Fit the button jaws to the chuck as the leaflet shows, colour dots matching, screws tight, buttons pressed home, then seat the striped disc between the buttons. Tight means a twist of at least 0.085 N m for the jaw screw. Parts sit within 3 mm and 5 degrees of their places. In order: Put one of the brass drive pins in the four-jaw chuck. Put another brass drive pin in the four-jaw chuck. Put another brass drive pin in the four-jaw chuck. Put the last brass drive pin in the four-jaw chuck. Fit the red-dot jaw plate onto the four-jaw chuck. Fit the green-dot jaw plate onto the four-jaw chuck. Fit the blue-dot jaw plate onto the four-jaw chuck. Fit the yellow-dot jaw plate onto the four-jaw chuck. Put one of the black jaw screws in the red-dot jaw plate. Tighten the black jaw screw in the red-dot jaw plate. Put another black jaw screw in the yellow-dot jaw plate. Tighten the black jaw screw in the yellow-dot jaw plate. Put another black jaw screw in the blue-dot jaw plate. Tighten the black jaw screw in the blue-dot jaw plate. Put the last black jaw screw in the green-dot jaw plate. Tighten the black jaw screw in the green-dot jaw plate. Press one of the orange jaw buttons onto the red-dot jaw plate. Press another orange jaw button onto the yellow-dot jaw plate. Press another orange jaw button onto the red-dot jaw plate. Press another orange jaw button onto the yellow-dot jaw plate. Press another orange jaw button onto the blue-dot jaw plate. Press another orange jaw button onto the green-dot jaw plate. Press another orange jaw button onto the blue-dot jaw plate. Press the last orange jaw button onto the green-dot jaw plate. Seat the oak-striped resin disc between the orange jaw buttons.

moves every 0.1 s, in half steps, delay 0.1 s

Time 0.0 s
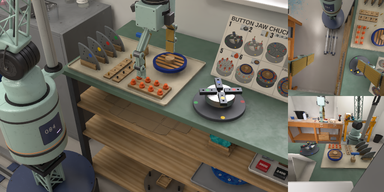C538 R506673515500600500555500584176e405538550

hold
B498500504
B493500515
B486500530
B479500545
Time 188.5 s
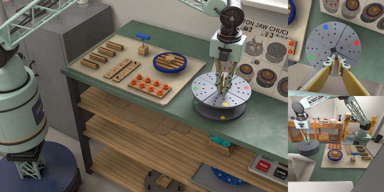C538 R574725545500600500586500449008e465600564

R500500500500582500500
R500500500500582500500
R500500500500584500500
R500500500500582500500
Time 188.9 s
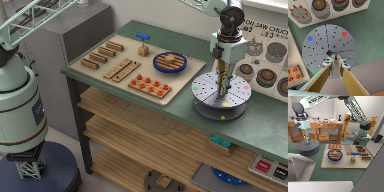C538 R574725545500600500542500409008e465600564

R500500500500556500500
R500500500500524500500
hold
hold
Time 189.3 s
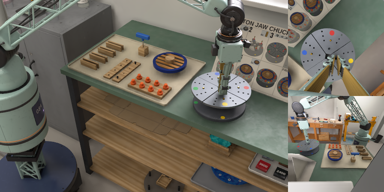C538 R574725545500600500503500400008e465600564

R500500500500500500510
R500500500500500500507
hold
hold
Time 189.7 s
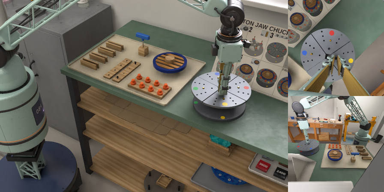C538 R574725545500600500503500400017e465600564

R500500500500498500500
R500500500500472500500
R500500500500440500500
R500500500500420500500
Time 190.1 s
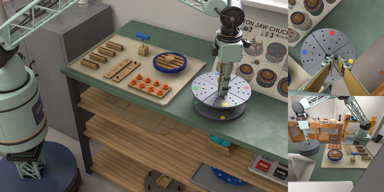C538 R574725545500600500510500400016e465600564

R500500500500416500500
R500500500500416500500
R500500500500416500500
R500500500500418500500
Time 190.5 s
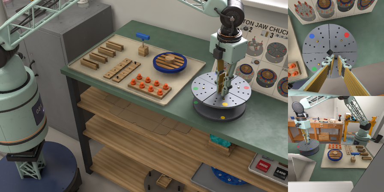C538 R574725545500600500563500422016e465600564

R500500500500416500500
R500500500500416500500
R500500500500418500500
R500500500500418500500
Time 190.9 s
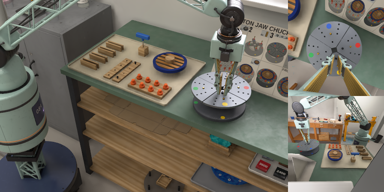C538 R574725545500600500596500472016e465600564

R500500500500416500500
R500500500500416500500
R500500500500416500500
R500500500500414500500
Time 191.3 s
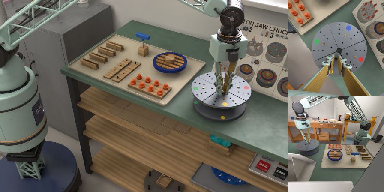C538 R574725545500600500595500531016e465600564

R500500500500414500500
R500500500500414500500
R500500500500414500500
R500500500498412501500
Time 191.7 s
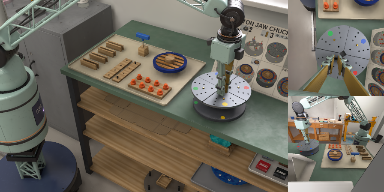C538 R574725545500600501560499580016e465600564

R500500500498412501500
R500500500500414500500
R499500498500414500500
R500500500500414500500
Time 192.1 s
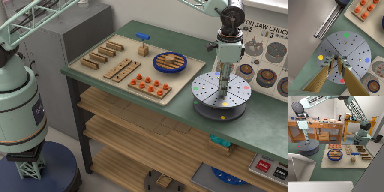C538 R574725545500600500501500600016e465601564

R501500502500412500500
R500500500500412500500
R500500500500414500500
R500500500500414500500
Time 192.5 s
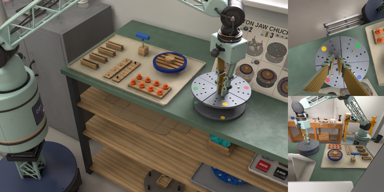C538 R574725545500600500442500581016e465601564

R500500500500414500500
R500500500500414500500
R500500500500414500500
R500500500500412500500
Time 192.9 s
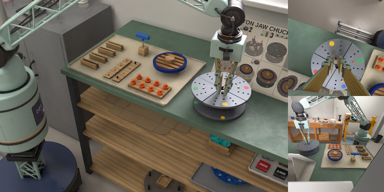C538 R574725545500600500405500533016e465601564

R500500500500414500500
R500500500500414500500
R500500500500412500500
R500500500500412500500
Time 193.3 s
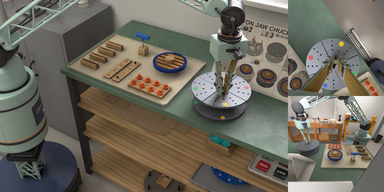C538 R574725545500600500404500471016e465601564

R500500500500414500500
R500500500500414500500
R500500500500416500500
R500500500500442500500
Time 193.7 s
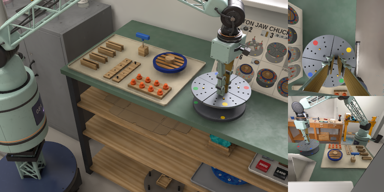C538 R574725545500600500440500420016e465601564

R500500500500474500500
hold
hold
R500500500500502500484
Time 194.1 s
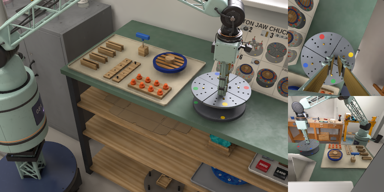C538 R574725545500600500463500407016e465601564

hold
hold
hold
R499500498500502500500
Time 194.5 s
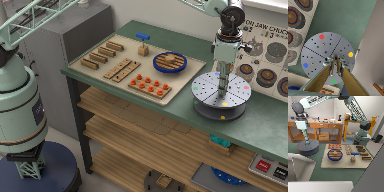C538 R574725545500600500462500407008e465601564

R499500498500528500500
R500500500500560500500
R500500500500582500500
R500500500500586500500
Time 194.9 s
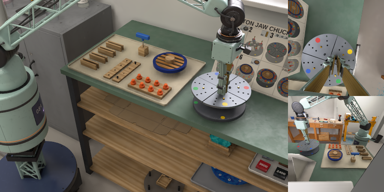C538 R574725545500600500438500421008e465601564

R501500497500588500500
R501500497500586500500
R499500498500588500500
R499500498499586498500
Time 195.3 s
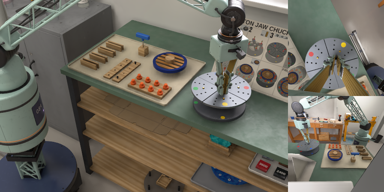C538 R574725545499600500404500472008e465601564

R499500498498586501500
R499500498498586501500
R499500498500588500500
R499500498500586500500
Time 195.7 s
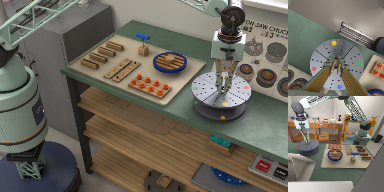C538 R574725545500600500406500534007e465601564

R499500498500586500500
R499500498501586502500
R499500498500588500500
R499500498500586500500
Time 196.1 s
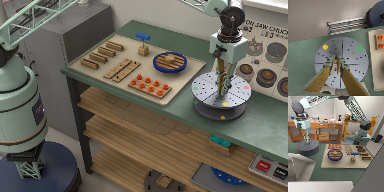C538 R574725545500600500444500583007e465601564

R499500498498588501500
R499500498500586500500
R499500498500586500500
R499500498500588500500
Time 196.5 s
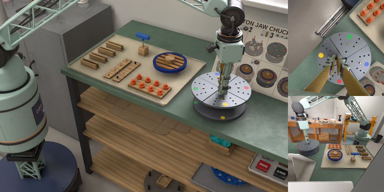C538 R574725545500600500503500600007e465600564

R500500500500588500500
R500500500500588500500
R500500500500586500500
R499500498500586500500
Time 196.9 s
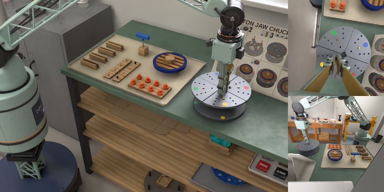C538 R574725545500600500561500579007e465600564

R499502498500586500500
R500502500500586500500
R500502500500586500500
R500502500502586499500
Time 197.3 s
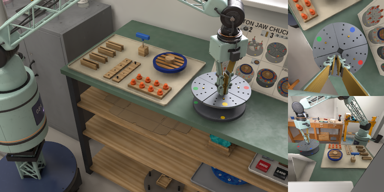C538 R574725545500600500596500529007e465600564

R500502500502588499500
R500502500500588500500
R500502500500586500500
R500502500500586500500
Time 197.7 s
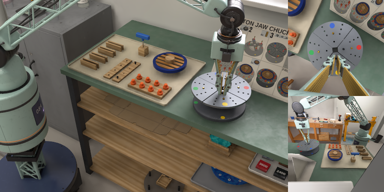C538 R574725545500600500594500467007e465600564

R500502500500586500500
R500502500500586500500
R500502500500584500500
R500502500500584500500
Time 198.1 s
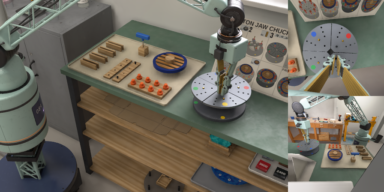C538 R574725545500600500558500418007e465600564

R500502500500584500500
R500502500500576500500
R502502499500546500500
R502502499500516500500
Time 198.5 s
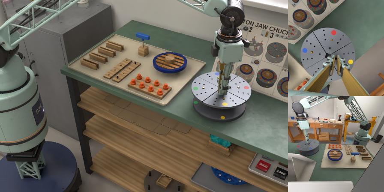C538 R574725545500600500506500400007e465600564

hold
hold
R500502500500500500510
R500502500500500500508
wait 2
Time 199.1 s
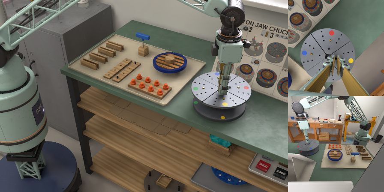C538 R574725545500600500502500400007e465601564

hold
hold
R502498499500492500500
R500500500500462500500
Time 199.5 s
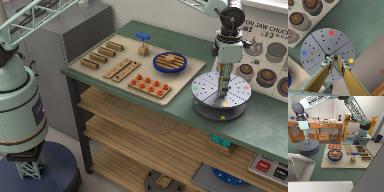C538 R574726545500600500503500400016e465601564

R500500500500432500500
R500500500500418500500
R500500500500416500500
R500500500500416500500
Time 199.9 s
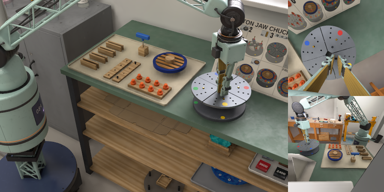C538 R574725545500600500541500409016e465601564

R500500500500416500500
R500500500500414500500
R500500500500412500500
R500500500500414500500
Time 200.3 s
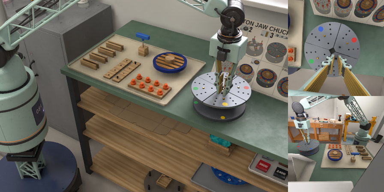C538 R574726545500600500586500449016e465601564

R500500500500414500500
R500500500500412500500
R500500500500412500500
R500500500500414500500
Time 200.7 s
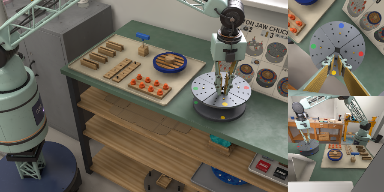C538 R574726545500600500600500509016e465600564

R500500500500414500500
R500500500500414500500
R500500500500414500500
R500500500500412500500
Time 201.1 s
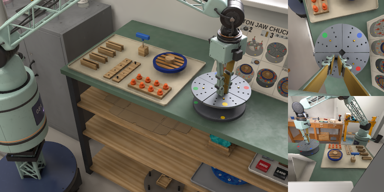C538 R574725545500600500576500565016e465600564

R500500500500412500500
R500500500500412500500
R500500500500414500500
R500500500498414501500
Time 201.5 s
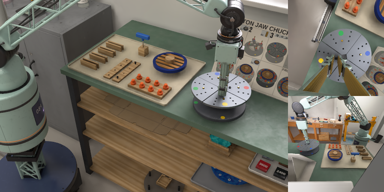C538 R574725545500600500522500597016e465601564

R500500500498414501500
R500500500500414500500
R499500498500414500500
R500500500500412500500
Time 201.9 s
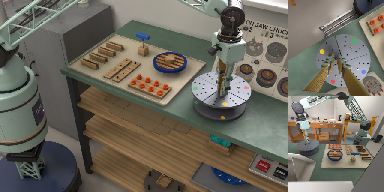C538 R574725545500600500462500592016e465601564

R501500502500414500500
R500500500500414500500
R499500498500414500500
R500500500500412500500
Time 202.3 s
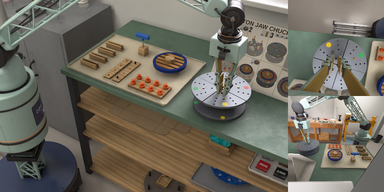C538 R574725545500600500415500552016e465601564

R500500500500414500500
R500500500500414500500
R500500500500414500500
R500500500500412500500
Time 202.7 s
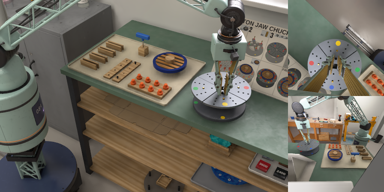C538 R574725545500600500400500492016e465601564

R500500500500412500500
R500500500500412500500
R500500500500414500500
R500500500500414500500
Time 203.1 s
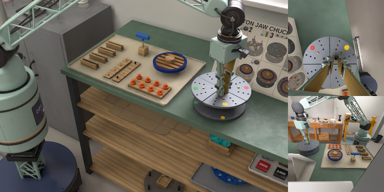C538 R574725545500600500424500435016e465601564

R500500500500430500500
R500500500500462500500
hold
hold
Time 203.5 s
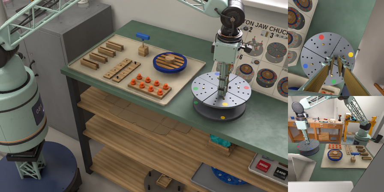C538 R574725545500600500462500407016e465601564

R500500500500500500484
hold
hold
hold
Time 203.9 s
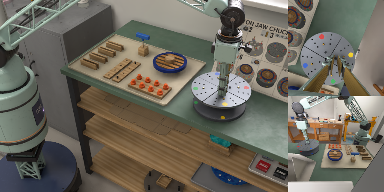C538 R574725545500600500463500407010e465601564

hold
hold
R500500500500504500500
R500500500500532500500
R500500500500564500500
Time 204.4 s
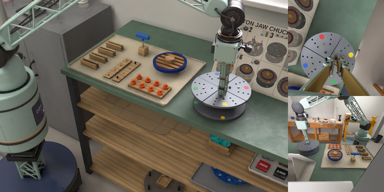C538 R574725545500600500462500407008e465601564

R500498500500584500500
R500498500500586500500
R500498500500586500500
R500498500500588500500
